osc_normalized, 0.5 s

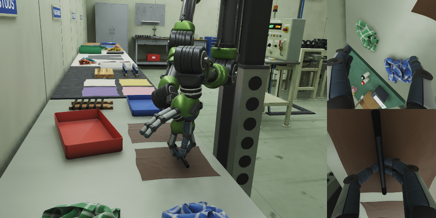R 239 278 849, 1 0 -100, 100 0 1, 8, tips 0 -13 145, 12 12 146, -12 12 146. L 355 511 1003, 53 20 -82, -77 -28 -57, 126, tips 0 75 145, 12 -74 147, -12 -74 147. Base. Camera 523 1224 1316, -21 -94 -29, -98 21 4

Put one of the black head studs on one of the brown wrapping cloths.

[-0.001, -0.004, 0.004, -0.005, 0.010, 0.002, 1.00, 0.000, 0.000, 0.000, 0.000, 0.000, 0.000, 0.000, 0.000, 0.000, 0.000, 0.000, 0.000, 0.000, 0.000, 0.000, -1.00, 0.000, 0.000, 0.000, 0.000, 0.000, 0.000, 0.000, 0.000, 0.000, 0.000, 0.000, 0.000]
